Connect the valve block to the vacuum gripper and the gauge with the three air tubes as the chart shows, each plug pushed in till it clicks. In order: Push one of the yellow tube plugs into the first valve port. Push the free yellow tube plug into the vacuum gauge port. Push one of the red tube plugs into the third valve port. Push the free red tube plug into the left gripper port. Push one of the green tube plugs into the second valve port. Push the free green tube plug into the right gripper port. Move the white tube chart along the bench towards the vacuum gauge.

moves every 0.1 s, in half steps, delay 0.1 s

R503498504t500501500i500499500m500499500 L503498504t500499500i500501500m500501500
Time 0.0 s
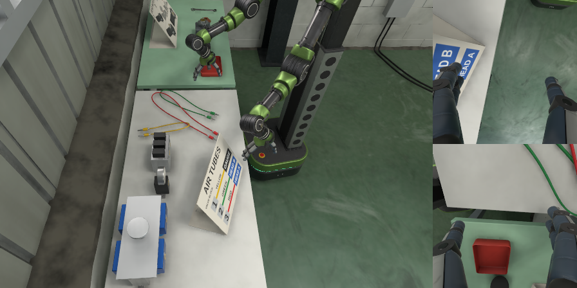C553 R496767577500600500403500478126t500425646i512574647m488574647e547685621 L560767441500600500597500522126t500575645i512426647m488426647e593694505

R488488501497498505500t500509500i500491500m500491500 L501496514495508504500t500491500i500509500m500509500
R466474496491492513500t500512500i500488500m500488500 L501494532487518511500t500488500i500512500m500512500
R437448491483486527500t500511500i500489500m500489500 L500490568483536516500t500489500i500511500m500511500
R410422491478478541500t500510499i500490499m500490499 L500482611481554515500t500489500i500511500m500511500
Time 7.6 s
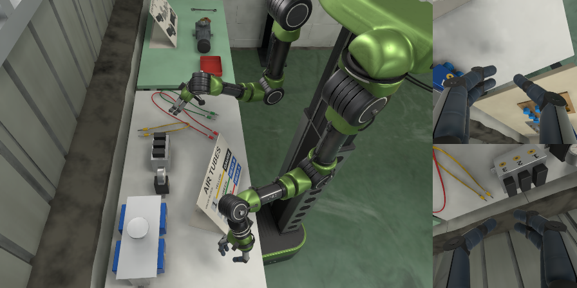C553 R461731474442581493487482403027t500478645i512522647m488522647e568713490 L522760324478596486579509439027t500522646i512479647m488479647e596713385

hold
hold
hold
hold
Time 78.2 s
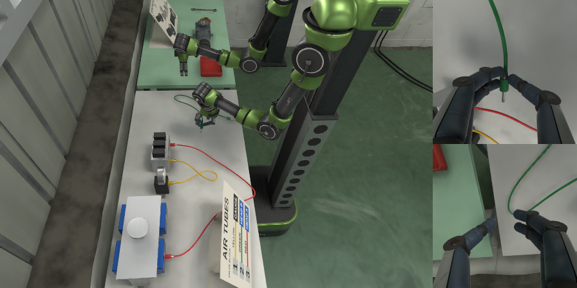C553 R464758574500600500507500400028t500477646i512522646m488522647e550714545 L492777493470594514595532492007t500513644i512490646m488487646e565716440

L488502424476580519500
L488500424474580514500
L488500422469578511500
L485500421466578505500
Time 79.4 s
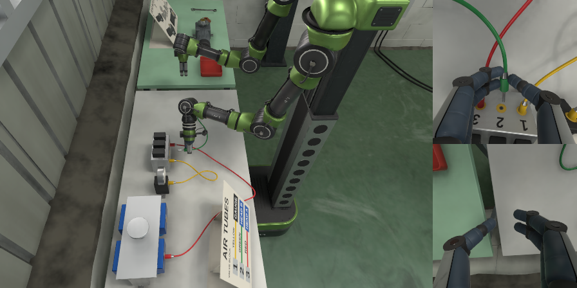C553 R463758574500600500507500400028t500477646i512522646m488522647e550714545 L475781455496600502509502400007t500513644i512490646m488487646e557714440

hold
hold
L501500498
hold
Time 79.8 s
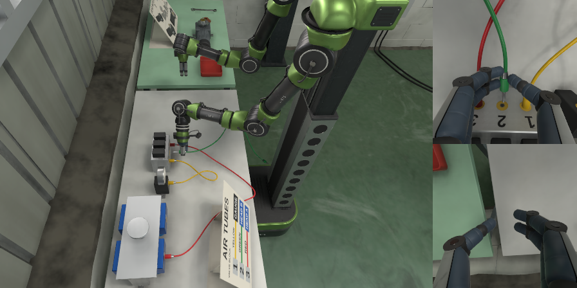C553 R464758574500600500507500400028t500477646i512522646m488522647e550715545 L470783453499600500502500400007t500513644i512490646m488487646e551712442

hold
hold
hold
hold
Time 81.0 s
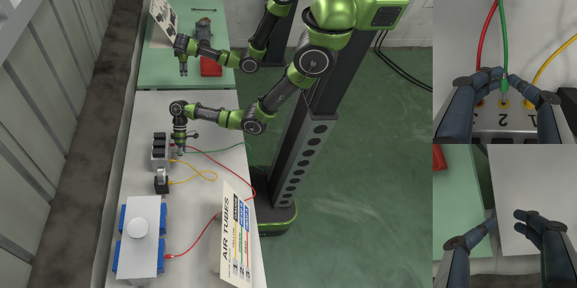C553 R463758574500600500507500400028t500477646i512522646m488522647e550714545 L467784454500600500501500400007t500513644i512490646m488487646e548711443

L477498499
L475498498
L473498497
L469498498
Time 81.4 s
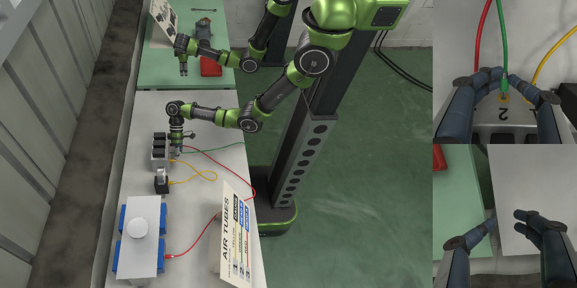C553 R464758574500600500507500400028t500477646i512522646m488522647e550714545 L464784453500600500501500400007t500513644i512490646m488487646e544709444

L465496497
L467498497
L465498499
L467498497
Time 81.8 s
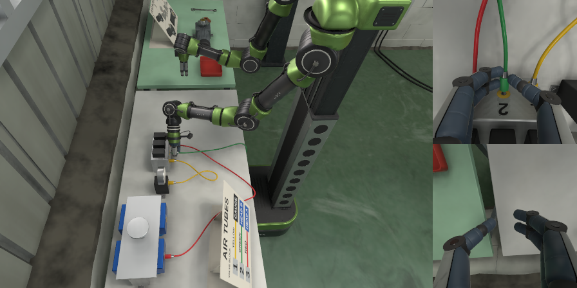C553 R464758574500600500507500400028t500477646i512522646m488522647e550714545 L461784453501600500501500400007t500513644i512490646m488487646e539707444

hold
L492498499
L500498500
L504498499
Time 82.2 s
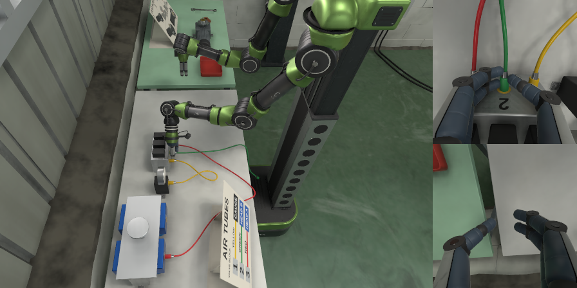C553 R464758574500600500507500400028t500477646i512522646m488522647e550714545 L459784453501600500501500400007t500513644i512490646m488487646e537706445

L506498500
L506498500
hold
hold
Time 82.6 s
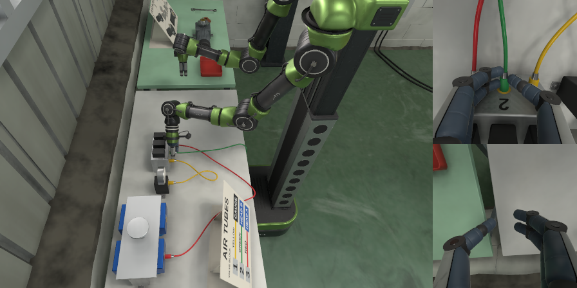C553 R463758574500600500507500400028t500477646i512522646m488522647e550714545 L459784453500600500501500400007t500513644i512490646m488487646e539707444

hold
hold
hold
hold
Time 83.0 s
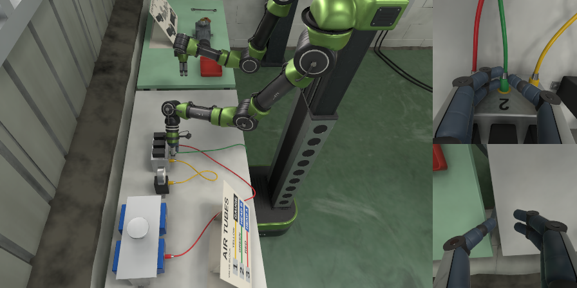C553 R463758574500600500507500400028t500477646i512522646m488522647e550715545 L459784453499600500501500400007t500513644i512490646m488487646e539707444

hold
hold
hold
hold
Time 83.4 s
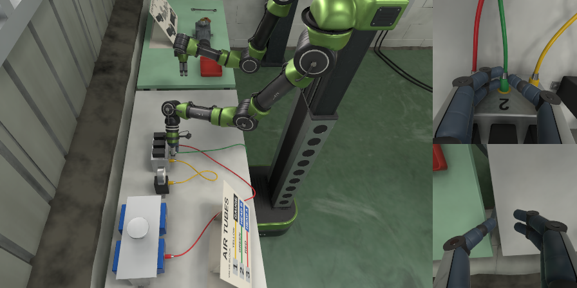C553 R463758574500600500507500400028t500477646i512522646m488522647e550715545 L459784453499600500501500400007t500513644i512490646m488487646e539707444

hold
hold
hold
hold
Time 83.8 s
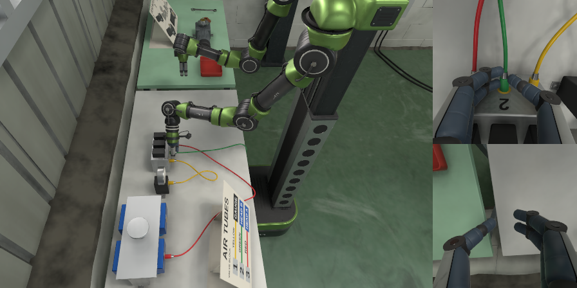C553 R463758574500600500507500400028t500477646i512522646m488522647e550715545 L459784453499600500501500400007t500513644i512490646m488487646e539707444

hold
hold
hold
hold
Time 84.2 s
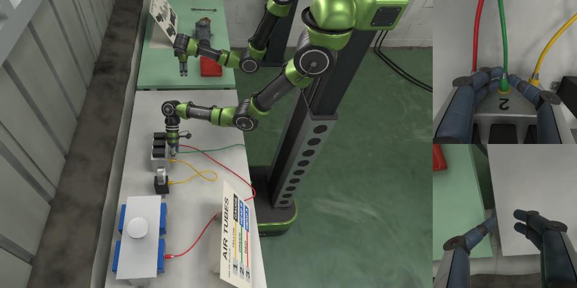C553 R463758574500600500507500400028t500477646i512522646m488522647e550715545 L459784453499600500501500400007t500513644i512490646m488487646e539707444

hold
hold
hold
hold
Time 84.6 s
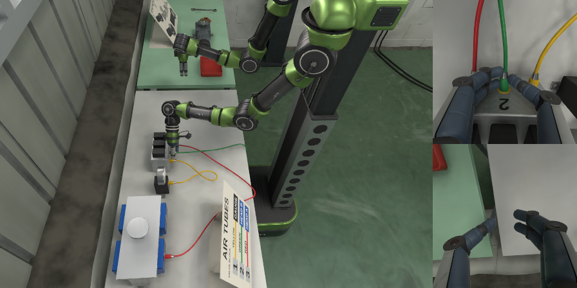C553 R463758574500600500507500400028t500477646i512522646m488522647e550715545 L459784453499600500501500400007t500513644i512490646m488487646e539707444

hold
hold
hold
hold
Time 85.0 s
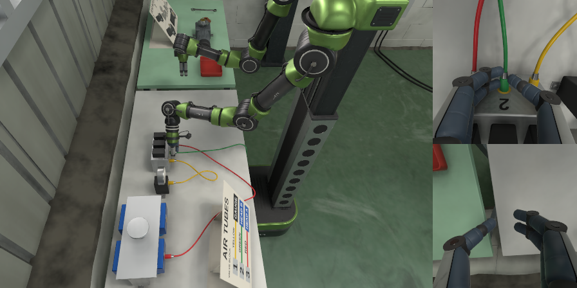C553 R463758574500600500507500400028t500477646i512522646m488522647e550715545 L459784453499600500501500400007t500513644i512490646m488487646e539707444

hold
hold
hold
hold
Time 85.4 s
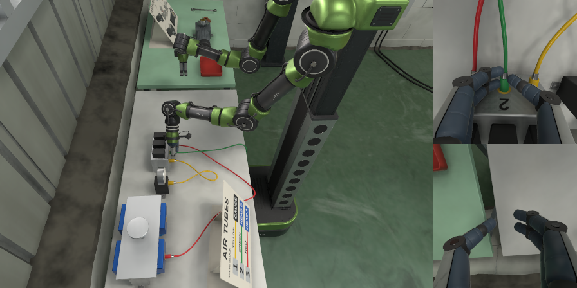C553 R463758574500600500507500400028t500477646i512522646m488522647e550715545 L459784453499600500501500400007t500513644i512490646m488487646e539707444

hold
hold
hold
hold
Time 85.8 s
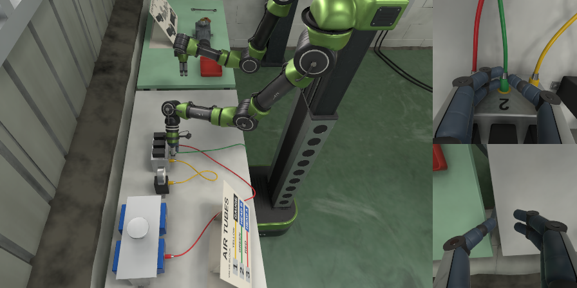C553 R463758574500600500507500400028t500477646i512522646m488522647e550715545 L459784453499600500501500400007t500513644i512490646m488487646e539707444

hold
hold
hold
hold
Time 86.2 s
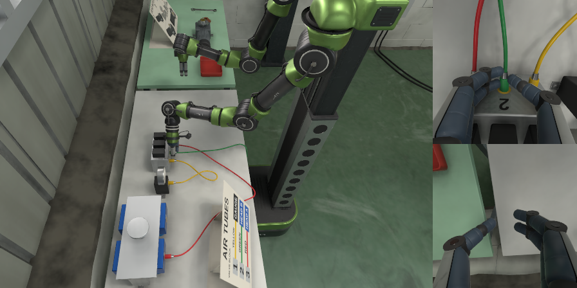C553 R463758574500600500507500400028t500477646i512522646m488522647e550715545 L459784453499600500501500400007t500513644i512490646m488487646e539707444

hold
hold
hold
hold
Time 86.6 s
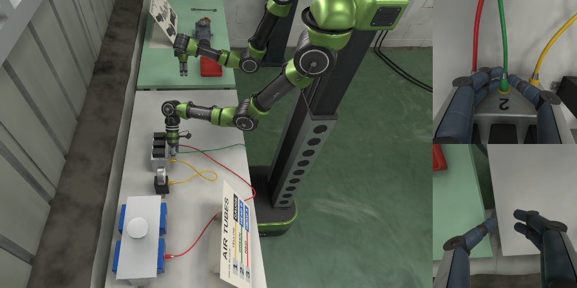C553 R463758574500600500507500400028t500477646i512522646m488522647e550715545 L459784453499600500501500400007t500513644i512490646m488487646e539707444

hold
hold
hold
hold
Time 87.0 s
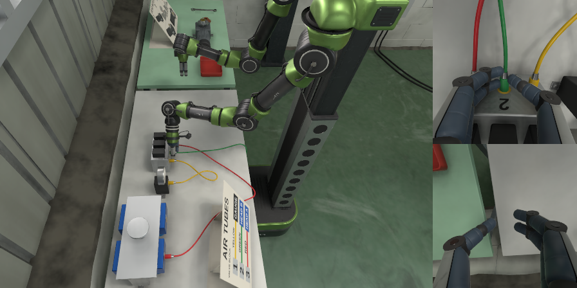C553 R463758574500600500507500400028t500477646i512522646m488522647e550715545 L459784453499600500501500400007t500513644i512490646m488487646e539707444

hold
hold
hold
hold
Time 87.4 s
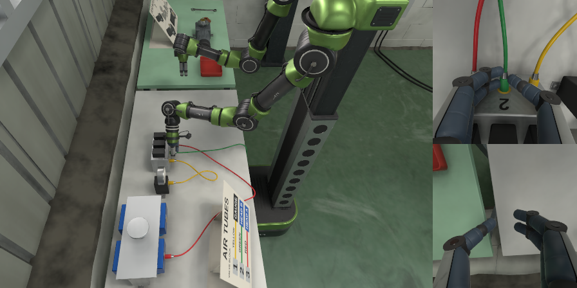C553 R463758574500600500507500400028t500477646i512522646m488522647e550715545 L459784453499600500501500400007t500513644i512490646m488487646e539707444

hold
hold
hold
hold
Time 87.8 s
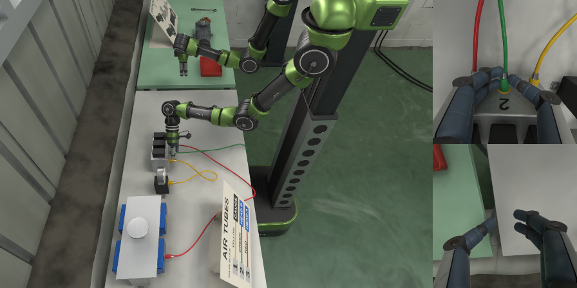C553 R463758574500600500507500400028t500477646i512522646m488522647e550715545 L459784453499600500501500400007t500513644i512490646m488487646e539707444

hold
hold
hold
hold
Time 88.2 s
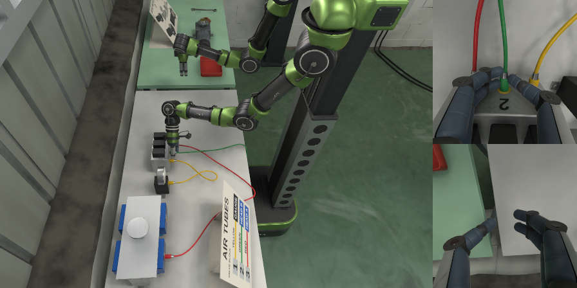C553 R463758574500600500507500400028t500477646i512522646m488522647e550715545 L459784453499600500501500400007t500513644i512490646m488487646e539707444

hold
R515502480500514500500t500505500i500495500m500495500 Lt500480490i500516492m500517492
R534504457500530500500 L506496500t500491496i500506497m500507497
R557510424500548506500t500505500i500495500m500495500 L511478499504504508500t500505501i500493500m500495500
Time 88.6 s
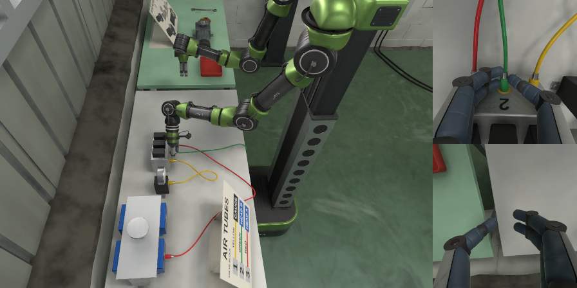C553 R464759573500600500503500400024t500479646i512520647m488520647e550715544 L459784453499600500501500400007t500513644i512490646m488487646e539707444

R576514401499560516500t500505500i500495500m500495500 L520460498507504517500t500510502i500489501m500491501
R589516387495564532500t500505500i500495500m500495500 L522450497514488528500t500511502i500488501m500490501
R595516382491560545500t500505500i500495500m500495500 L520454496520466534500t500507502i500492501m500494501
R594516386482560547500t500505500i500495500m500495500 L514464496523446533500t500503500i500497500
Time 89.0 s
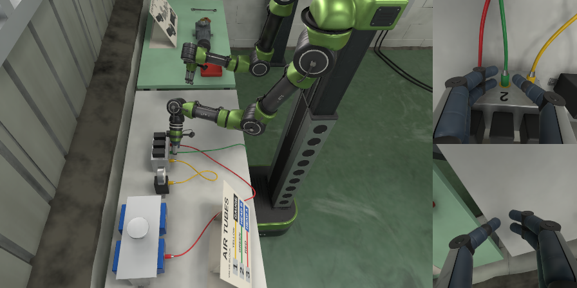C553 R476761557488599500470497405012t500485646i512514647m488514647e561717541 L461778453489599505504505400025t500522645i512480647m488479647e547711442

R587516394473562543500t500503499i500498499m500498499 L510474497525432525500
R576516406463566534500t500509497i500494498m500493498 L504480499525426519500
R569516416457568526500t500503499i500498499m500498499 L504482499527422513500
R562514424454570516500t500506498i500496499m500496499 L504482501528422512500t500499500
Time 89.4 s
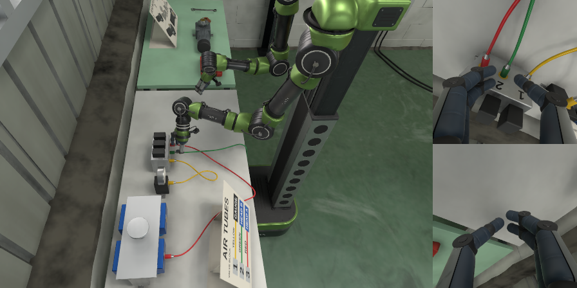C553 R490764539463593496442473423000t500492644i512509645m488509646e583716543 L462773453470595510539522411028t500523645i512478646m488478647e554714439

R559512427453572507500t500496501i500501501m500501501 L504482499528422510500
R555510430454572499500 L506482500529422508500
R553508431456572493500t500496502 L507482498528422505500
R550508433458574488500 L505484498528422503500
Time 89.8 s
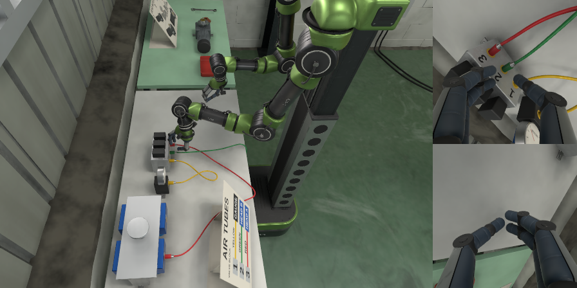C553 R498766528455589490421456457000t500491644i512509646m488508646e593715547 L462771453461591510569536437027t500522645i512478646m488478647e556714437

R551510431460574482500 L504484499529422501500
R552510429462572476500 L502484501530422500500
R553510425465572471500 L502484501530422498500
R557510420471570462500 L502482501529422495500
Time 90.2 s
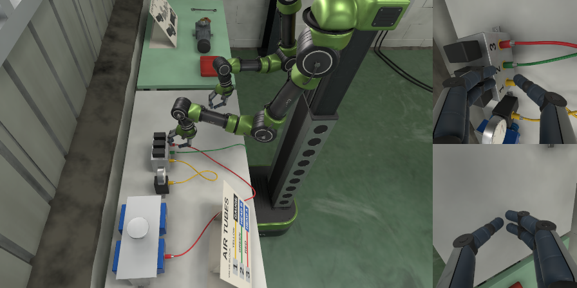C553 R506767517458590489409458504003t500490646i512509646m488509646e596714549 L463768453456589506587545480027t500522645i512478646m488478647e556714436

R561512413478568454500 L503482499530422493500
R567514402490564448500 L502482501529424491500
R573514392500560443500 L502482501528424486500
R580516383506562451500 L500482500526424479500
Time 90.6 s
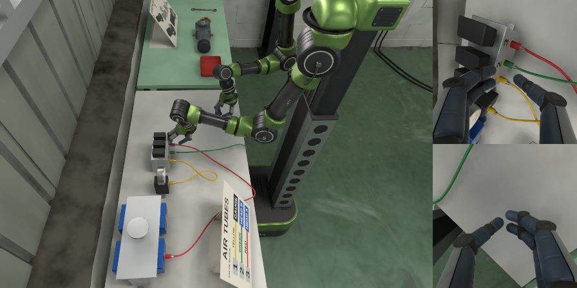C553 R516770503476597491412483545003t500490646i512509646m488509646e593714551 L463766453457590501587541528027t500522645i512478646m488478647e556714435

R584516378507566462500 L498480499524426472500
R587520382504574476500 L498478499521426469500
R585524385500580487500 L500476500517426468500
R579542398498584495500 L502476501515424469500
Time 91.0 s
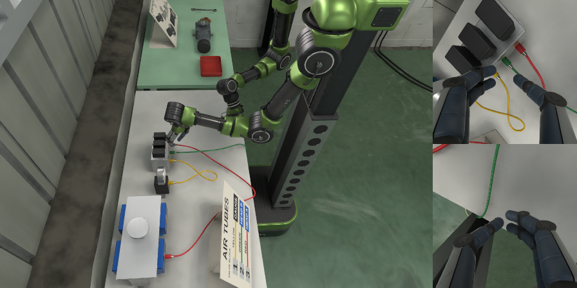C553 R532773482499600501437498578003t500490646i512509646m488509646e585715553 L462762453473596497566520572027t500522645i512478646m488478647e552713434

R569560409496584499500 L502476501512426472500
R550574435494574500500 L499486502508432477500
R531576460493562502500 L500496500504444482500
R513556479495540502500 L500502500501464490500
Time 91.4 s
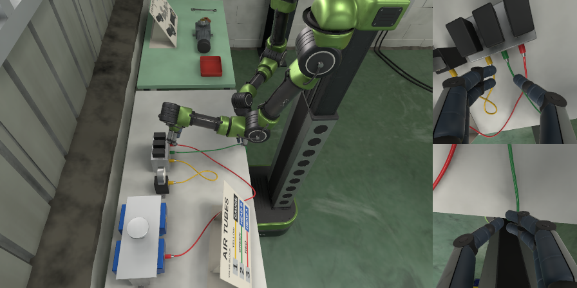C553 R542782469501600502474498597003t500490646i512509646m488509646e582715558 L463759453489599496537508593027t500522645i512478646m488478647e548712433

R505530491 L502502501499482496500
L502500501
hold
hold
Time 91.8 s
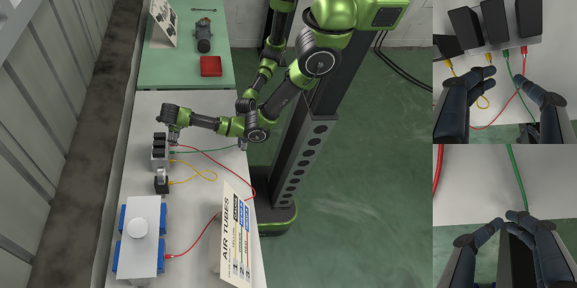C553 R543789466500600500491500600003t500490646i512509646m488509646e581715559 L462760453494600495522506597027t500522645i512478646m488478647e548712433

hold
R502500501
R501502503
hold
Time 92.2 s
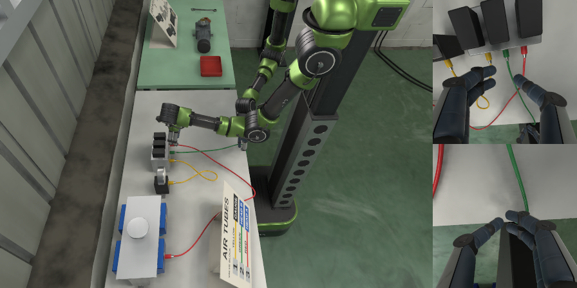C553 R543789466500600500491500600003t500490646i512509646m488509646e581715559 L462760453494600495522506597027t500522645i512478646m488478647e548712433

hold
hold
hold
hold
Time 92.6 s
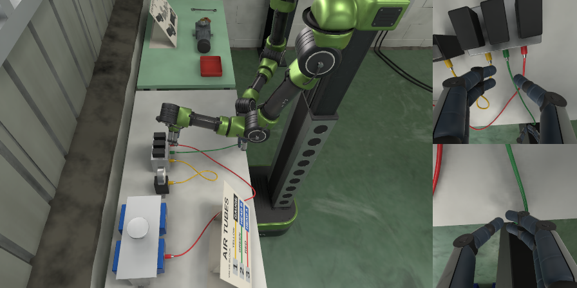C553 R543789467500600500491500600003t500490646i512509646m488509646e581715559 L462760453494600495522506597027t500522645i512478646m488478647e548712433

hold
hold
hold
hold
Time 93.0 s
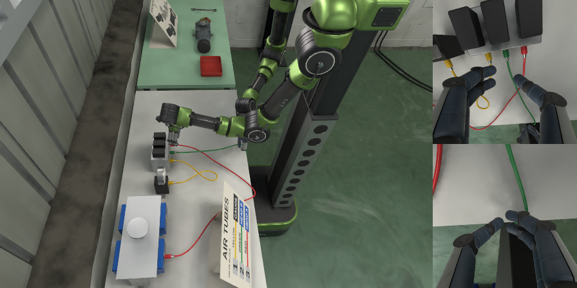C553 R543789467500600500491500600003t500490646i512509646m488509646e581715559 L462760453494600495522506597027t500522645i512478646m488478647e548712433

hold
hold
hold
hold
R501520503
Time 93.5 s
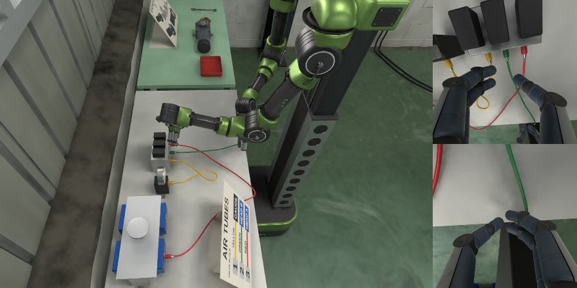C553 R543789467500600500491500600003t500490646i512509646m488509646e581715559 L462760453494600495522506597027t500522645i512478646m488478647e548712433

R501538503
R500544506
R498536512
R497522527500502500500
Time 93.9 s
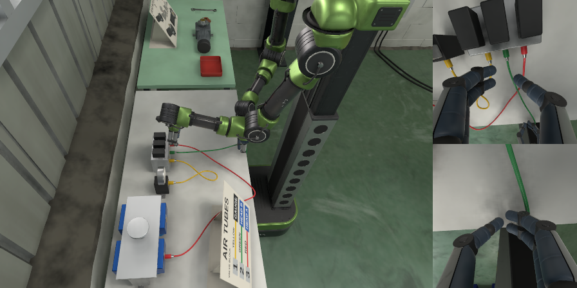C553 R543794467500600500491500600003t500490646i512509646m488509646e581715558 L462760453494600495522506597027t500522645i512478646m488478647e548712433

R493510544
R493502565500504500500
R490500579500506500500
R487500587500508500500
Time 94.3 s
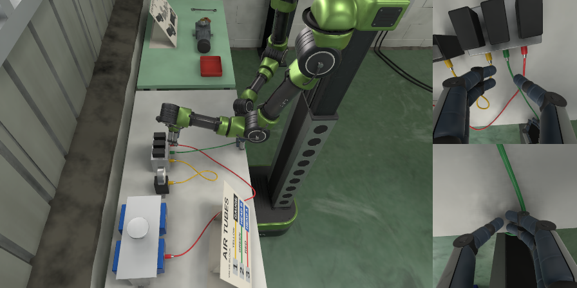C553 R541797475500600500493500600002t500490646i512509646m488509646e584714561 L462760453494600495522506597027t500522645i512478646m488478647e548712433

R484500590500508500500i500501501m500501501
R482500589500508500500
R479500588500508500500m500502501
R473502586502510501500
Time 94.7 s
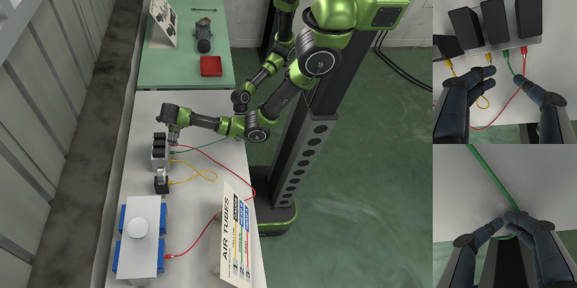C553 R538797490500600499497501600001t500490646i512508646m488508646e594712565 L462760453494600495522506597027t500522645i512478646m488478647e548712433

R467502586502510501500i500504502
R461502584502510501500
R456500580502508501500i500506502m500503501
R452500579502508501500i500507502
